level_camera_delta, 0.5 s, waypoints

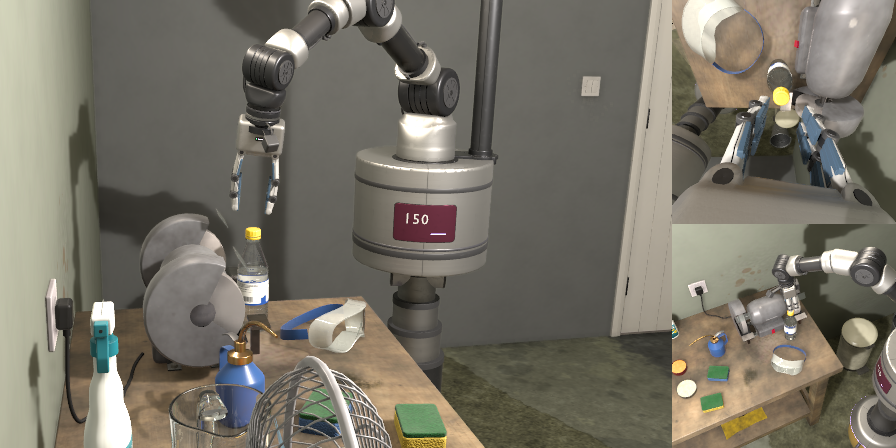R -149 355 1555, -12 98 16, -99 -11 -8, 50. Camera 622, 1 25 97, 100 -3 0

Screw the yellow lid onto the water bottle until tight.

R502465500465492519500
